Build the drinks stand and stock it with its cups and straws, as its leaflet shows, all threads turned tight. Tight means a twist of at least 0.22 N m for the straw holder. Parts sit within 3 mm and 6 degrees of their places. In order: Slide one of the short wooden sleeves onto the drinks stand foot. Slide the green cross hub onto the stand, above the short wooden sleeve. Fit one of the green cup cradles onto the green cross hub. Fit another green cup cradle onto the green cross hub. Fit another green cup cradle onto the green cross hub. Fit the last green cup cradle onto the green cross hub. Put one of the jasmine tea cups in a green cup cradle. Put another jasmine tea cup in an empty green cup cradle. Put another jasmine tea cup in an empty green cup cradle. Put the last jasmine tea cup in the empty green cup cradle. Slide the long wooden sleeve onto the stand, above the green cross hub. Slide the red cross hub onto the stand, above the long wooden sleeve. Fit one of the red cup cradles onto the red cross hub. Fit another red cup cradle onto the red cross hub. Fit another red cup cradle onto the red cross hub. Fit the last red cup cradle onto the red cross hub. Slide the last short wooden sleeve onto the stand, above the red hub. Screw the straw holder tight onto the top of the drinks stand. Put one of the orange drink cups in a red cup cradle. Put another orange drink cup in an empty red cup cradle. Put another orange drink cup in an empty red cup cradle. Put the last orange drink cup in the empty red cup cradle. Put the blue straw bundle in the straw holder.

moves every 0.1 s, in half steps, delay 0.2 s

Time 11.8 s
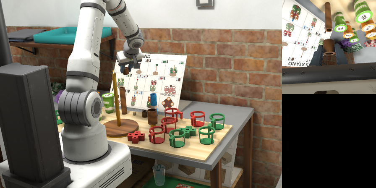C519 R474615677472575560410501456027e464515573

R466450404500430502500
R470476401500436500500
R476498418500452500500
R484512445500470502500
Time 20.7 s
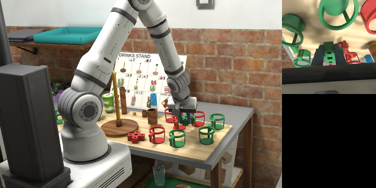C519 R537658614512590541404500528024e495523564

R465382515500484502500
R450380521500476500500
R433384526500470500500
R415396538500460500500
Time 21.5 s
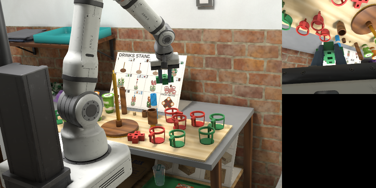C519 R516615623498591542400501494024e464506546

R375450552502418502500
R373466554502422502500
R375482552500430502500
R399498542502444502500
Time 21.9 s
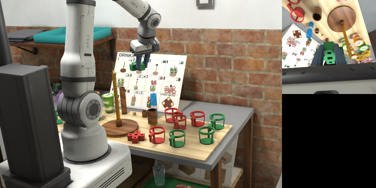C519 R492602633477591535417501444024e458505545

R431510530502460502500
R463514517502478502500
R485514508
R496510501
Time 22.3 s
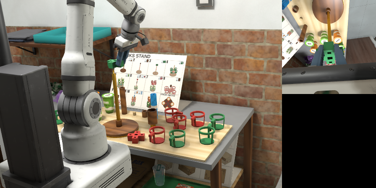C519 R471600642465591523445500416024e457507552

R500504500500498500500
hold
hold
R500504500
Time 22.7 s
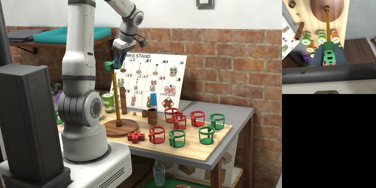C519 R470602643464591522449500414024e458507554

R500508500502500502500
R500518500
R500524500
R500526500
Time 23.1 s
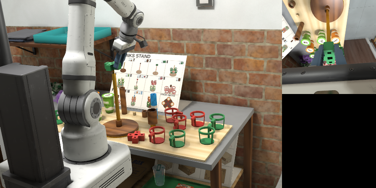C519 R469603643464591522449500414024e458507554

R500528500
R500528500
R500528500
R500530500
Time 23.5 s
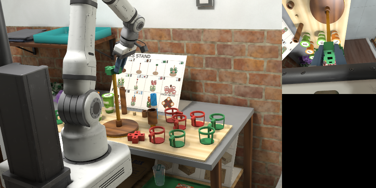C519 R470608643463590522449500414024e459508557

R500534500
R500540500
R500546500
R500556500
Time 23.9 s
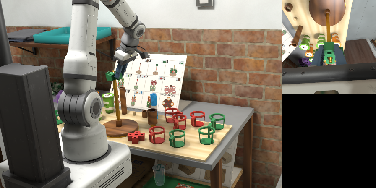C519 R470615643463590522449500414024e460509560

R500562500
R500574498
R500582500
R500590500
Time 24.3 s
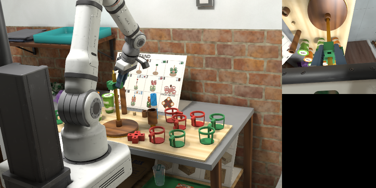C519 R470626643463590522449500414024e463512566

R500590500500502500500
R500582498
R500572498
R500562498
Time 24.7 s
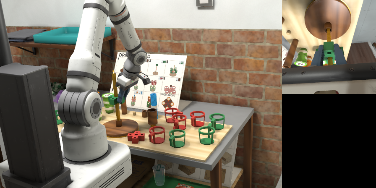C519 R470644643463590522449500414024e468518577

R500554500
R500544500
R500534500
R500522500
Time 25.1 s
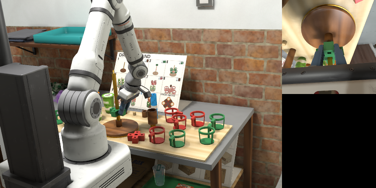C519 R470657643463590522449500414024e472525586

R500514500500500500511
R500506500
hold
hold
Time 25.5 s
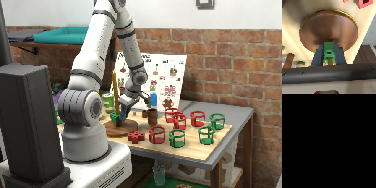C519 R470663643463590522449500414027e473528589

hold
hold
R502494498
R507486495
R516478490500504500500
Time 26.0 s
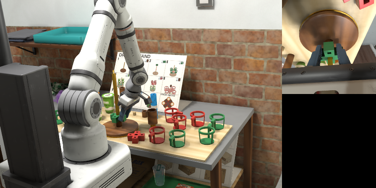C519 R470663643463590522449500414035e473529589

R531474484498512498500
R565478469498530498500
R600482456497546495500
R622490443495554495500
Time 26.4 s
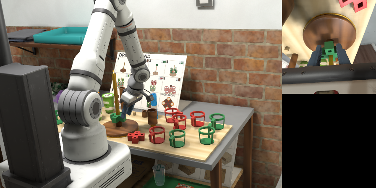C519 R474659641465591524444500417035e474526586

R628494444495558495500
R632498445493566495500
R635498447493570495496
R635500451492572497500
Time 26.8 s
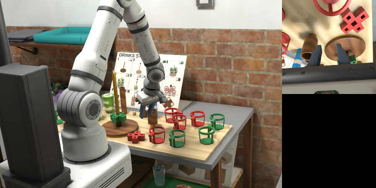C519 R499657630479592532417500445035e482522576

R636500456492572497493
R639500460492566499500
R641500464494560499500
R640502468496556499500
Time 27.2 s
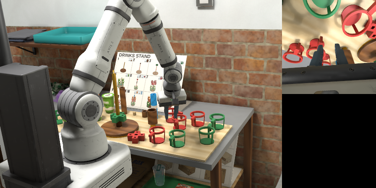C519 R526657620497594533400500492028e490522568

R634504471496552497496
R610508478498542498500
R579512484500534498500
R546514493500522500500
